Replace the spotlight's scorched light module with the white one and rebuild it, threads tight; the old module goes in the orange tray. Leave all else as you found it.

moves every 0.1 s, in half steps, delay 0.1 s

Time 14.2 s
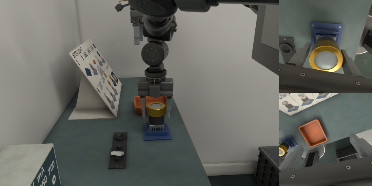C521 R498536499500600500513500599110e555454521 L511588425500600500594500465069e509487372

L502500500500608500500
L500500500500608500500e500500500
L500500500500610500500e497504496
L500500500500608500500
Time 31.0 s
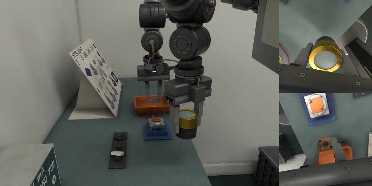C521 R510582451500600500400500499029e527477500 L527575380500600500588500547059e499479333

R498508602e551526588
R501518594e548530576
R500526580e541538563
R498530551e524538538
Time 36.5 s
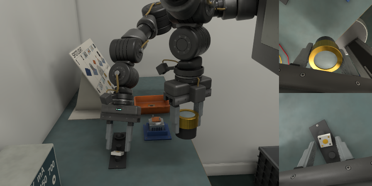C521 R480598392488589456403500525046e516512472 L527574380500600500588500547059e499479333

R501508494
R500502498
hold
R500500500500500500460
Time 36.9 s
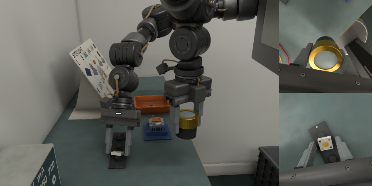C521 R480600391488589456403499525046e516513471 L527574380500600500588500547059e499479333

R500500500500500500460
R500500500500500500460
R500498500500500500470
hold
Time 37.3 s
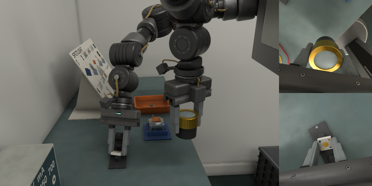C521 R479600391488589456403499525029e516513471 L527574380500600500588500547059e499479333

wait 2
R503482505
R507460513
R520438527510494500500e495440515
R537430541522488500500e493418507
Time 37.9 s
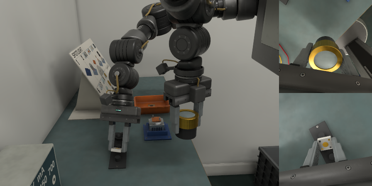C521 R480595393488589457403499525029e516507474 L527574380500600500588500547059e499479333

R552430555530484498500e497408505 Le500500502
R564440564532482496500e502416510
R573458577534482495500e505430513
R576478584534482495500e507446513
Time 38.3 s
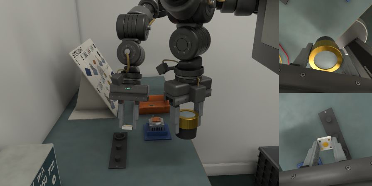C521 R491581404493596474401496513029e516491476 L527574380500600501588500547059e499479334

R579492588533482493500e507460513
R576502584531482492500e506470509
R563512567525486493500e503484504
R544522546517492494500
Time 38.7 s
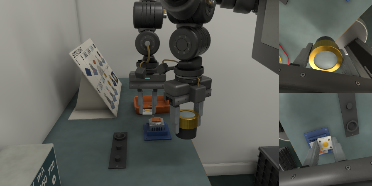C521 R506580421498600494400498501029e517484479 L527574380500600500588500547059e499479333

R523524524
R508520511504498499500
R503512504
hold
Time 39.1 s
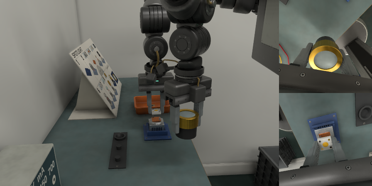C521 R510584425500600500400500498029e517487478 L527574380500600500588500547059e499479333

hold
hold
hold
R500502498
R500506498
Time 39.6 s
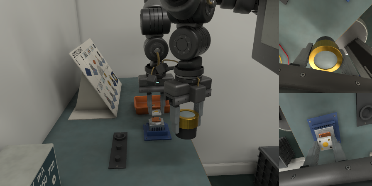C521 R511585425500600500400500498029e517487478 L527574380500600500588500547059e499479333

R500508498
R500508500
R500508500
R500508500
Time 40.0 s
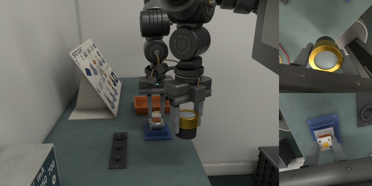C521 R510586425500600500400500498029e516488478 L527574380500600500588500547059e499479333

R500510500
R500510500
R500512500
R500510500
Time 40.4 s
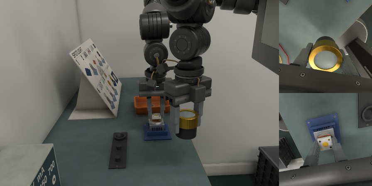C521 R510589425500600500400500498029e516490478 L527574380500600500588500547059e499479333

hold
R502502500
hold
hold
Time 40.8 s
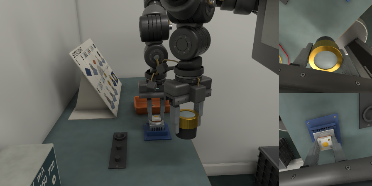C521 R511589425500600500400500498029e516491478 L527574380500600500588500547059e499479333

R500500500
R500500500500500500515
hold
hold
hold
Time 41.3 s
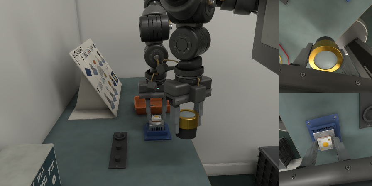C521 R510589425500600500400500498044e516491477 L527574380500600500588500547059e499479333

R500490500
R500476500500500498500
R493460507
R484450520
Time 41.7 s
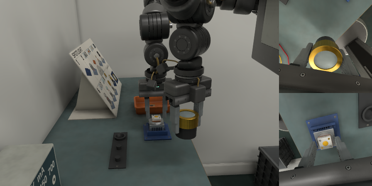C521 R510586425501600500400501498044e517487479 L527574380500600500588500547059e499479333

R469454537 L496500511500496500500
R450464557e519464541 L490500529500490500500
R439476570 L481500555498484500500
R434482577 L471500579498476500500
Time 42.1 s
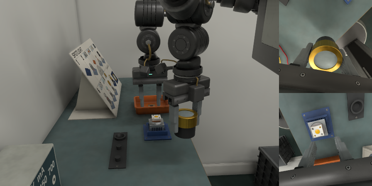C521 R503578434501600500400501498044e520481486 L526575384500600500586500551059e499479338

R434484577 L467502597500470500500
R434486577 L464502603502468500500e516506576
R437486570 L462502604502468500500
R443486563 L462500604500468502500
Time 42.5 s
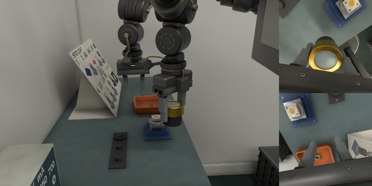C521 R489575449501600500400501498044e523479493 L519575403501600500574500567059e502481353

R456490552 L465508599500470502500
R467492537 L469518588500472502500
R482496520 L478530562502478502500
R493498506 L488536531
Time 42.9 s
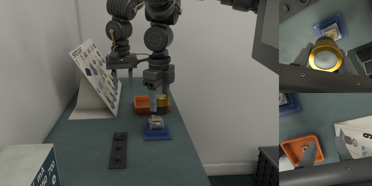C521 R481573459501600500400501498044e524478494 L512578423500600499558500581059e507486368

L495536507
L500532498500500500500
L500526498
R500500502 L500518500
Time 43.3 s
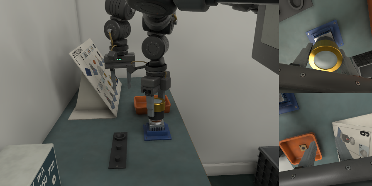C521 R480573459501600500400501498044e524478494 L511585425500600500556500583059e507491369

L500512502
L502508500
L500506500
L500504498
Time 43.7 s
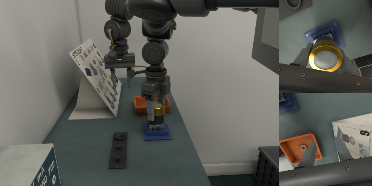C521 R480573459501600500400501498044e524478494 L511587425500600500556500583059e507493369

hold
R500500500
hold
L500504500498506500500e501494504
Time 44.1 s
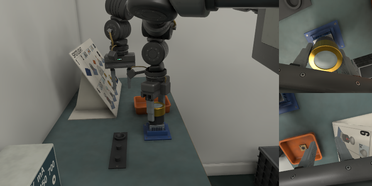C521 R481573459501600500400501498044e524478494 L511587425500600500556499583059e507493369

L500504500498544500500e506482511
L500504500498588502500
L500504500498612502500
L500504500500618502500
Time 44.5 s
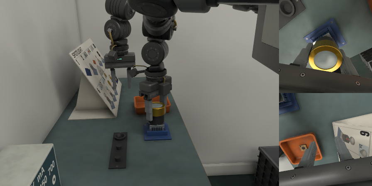C521 R481573459501600500400501498044e524478494 L511587425500600500583499556059e508489371

L500504500500618500500e506486507
L500504500500618502500e503496504
L500504500500618502500
L500504500500616502500e503500505
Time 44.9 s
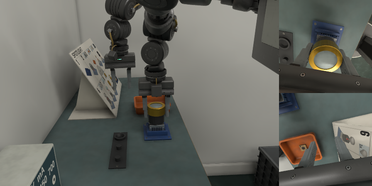C521 R480573459501600500400501498044e524478494 L511587425501600500597499478059e509486372

L500504500500616502500e500504502
L500504500500618502500e497504496
L500504500500620502500e497506496
L500504500500618502500e497506496
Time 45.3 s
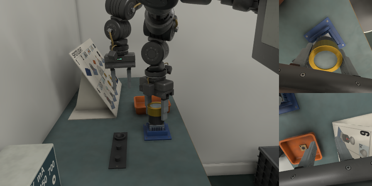C521 R480573459501600500400501498044e524478494 L511588425500600500551499414059e509486372

L500504500500616502500e497506496
L500504500502618500500e497504496
L500504500502618500500
L500504500502618500500e500500500
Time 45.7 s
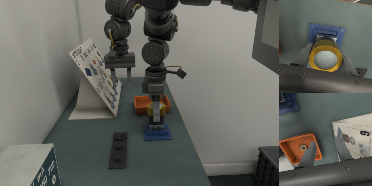C521 R480573459501600500400501498044e524478494 L511588425500600499472500404059e509486373

L500504500500616500500e497506496
L500504500502616500500e497506496
L500504500502616500500e497502495
L500504500502618500500e500502500
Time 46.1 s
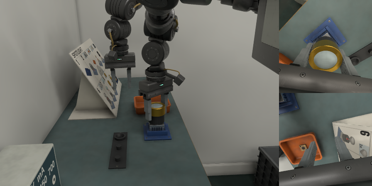C521 R480573459501600500400501498044e524478494 L511588425500600500411500454059e509486372

L500504500500618500500e497506496
L500504500500618500500
L500504498500616498500e500500500
L500504498500618498500e497506496
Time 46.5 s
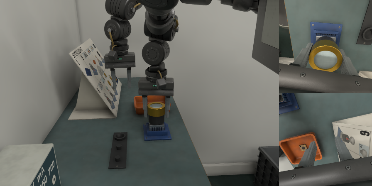C521 R481573459501600500400501498044e524478494 L511588425499600500406499533059e510485373

L500504498500618498500e497508496
L500504498500618500500e497506496
L500504498500616500500
L500504498498614500500
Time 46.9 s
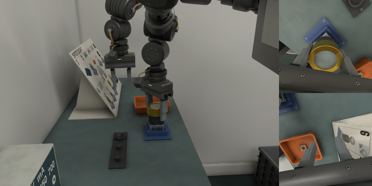C521 R481573459501600500400501498044e524478494 L511588425500600501459499591059e509486372

L500504498498590500500
L500504498498558500510
L500504498498528500500
hold
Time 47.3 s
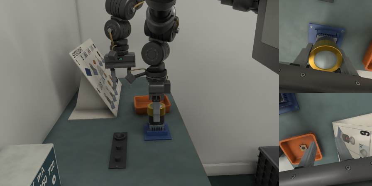C521 R481573459501600500400501498044e524478494 L511588425500600500512500599068e511482374

L500500500500502500500
L500498500500494500500
L500500500500458500500
L500500500500418500500
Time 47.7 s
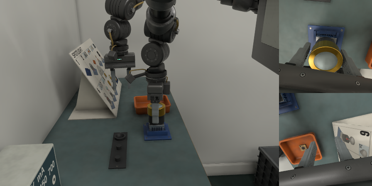C521 R480573459501600500400501498044e524478494 L511588425500600500510500599069e511483374

L500500500500396500500
L500500500500392500500
L502500500500392500500
L502500500500392500500
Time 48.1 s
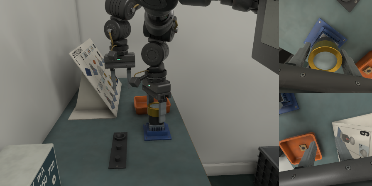C521 R480573459501600500400501498044e524478494 L511588425500600500443500582069e508489371

L500500498500392500500
L500500500500390500500
L500500500500390500500
L500500500500392500500e497512496
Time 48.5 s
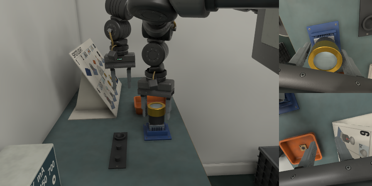C521 R480573459501600500400501498044e524478494 L511588425500600500402500519069e507495369

L500500500500392500500e498504498
Re500500500 L502500500500392500500e500496502
L502500500500392500500e502498500
Re500500500 L500500500500392500500e500496502
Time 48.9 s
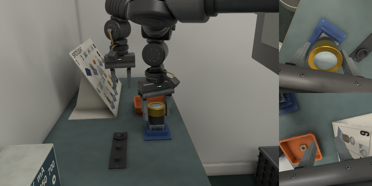C521 R480573459501600500400501498044e524478494 L511588425500600500416500446069e507495369

L500500500500392500500e500502500
L500498500500392500500e500498500
L500500500500392500500e498504498
L500502500500390500500e500502500
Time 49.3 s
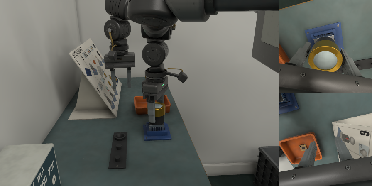C521 R480573459501600500400501498044e524479494 L511588425500600500476500403069e507496369

Re500498500 L500498500500390500500e500502500
L500498498500398500500e500494500
L502500498500434500500
hold
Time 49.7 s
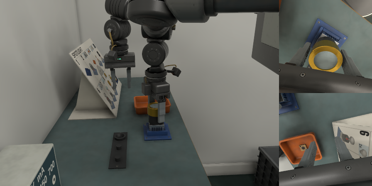C521 R480573459501600500400501498044e524478494 L511588425500600500546500411069e507495369

hold
L500500500500500500478
hold
L500500500
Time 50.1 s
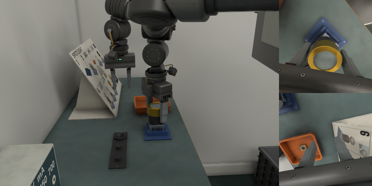C521 R480573459501600500400501498044e524478494 L511588425500600500551500414062e507496369

hold
hold
hold
L500500500500546500500
L500500500500592500500
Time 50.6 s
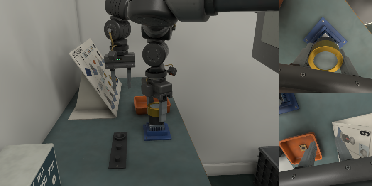C521 R480573459501600500400501498044e524478494 L511588425500600500549500413059e507495369

L500500500500614500500
L500500500500616500500e508462511
L500500500500616500500
L500500500500618500500
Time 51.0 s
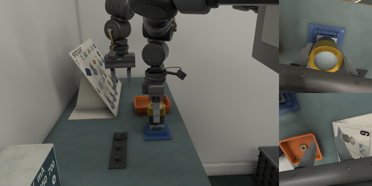C521 R480573459501600500400501498044e524479494 L511588425500600500473500404059e509488372

L500500500500616500500e502486502
L500500500500616500500e500498500
L500500498500618500500e497504496
L500500498500616500500e497504496
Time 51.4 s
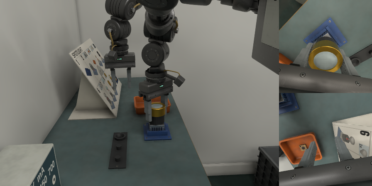C521 R480573459501600500400501498044e524478494 L511588425500600500411500454059e509487372

L500500498500614500500e500502500
L500500498500616500500e503496504
L500500498500616500500e500500500
L500500498500616500500e500500500
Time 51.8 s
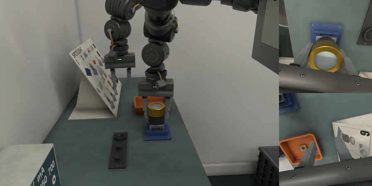C521 R480573459501600500400501498044e524478494 L511588425500600500406500533059e509486372

L500500498500616500500e500500500
L500500498500618500500e500500500
L500500500500616500500e500500500
L500500500500610500500
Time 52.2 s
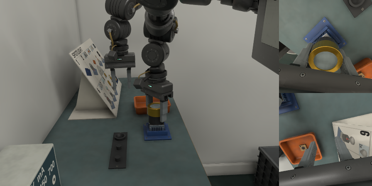C521 R480573459501600500400501498044e524478494 L511589425500600500460500592059e509486372

L500500500500586500500
L500500500500558500510
L500500500500528500500
hold
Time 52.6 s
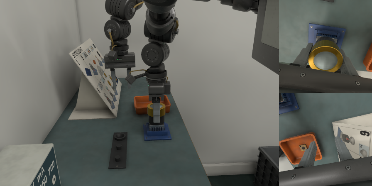C521 R480573459501600500400501498044e524478494 L511589425500600500513500599064e510484374

hold
L500498498500494500500
L500498500500458500500
L500500500500418500500
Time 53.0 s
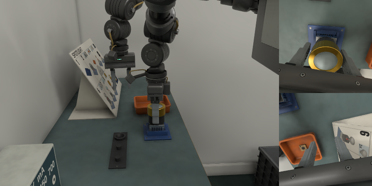C521 R480573459501600500400501498044e524478494 L511588425500600500510500599069e510484373

L500500500500396500500
L500500500500392500500
L500500500500392500500
L500500500500392500500
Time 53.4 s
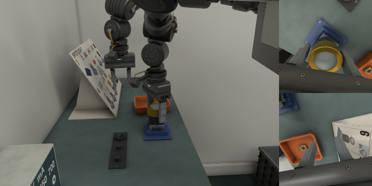C521 R480573459501600500400501498044e524478494 L511588425500600500442500582069e508490371

L500500500500392500500
L502500500500392500500
L500500498500392500500e497514495
L500500498500392500500e498506498
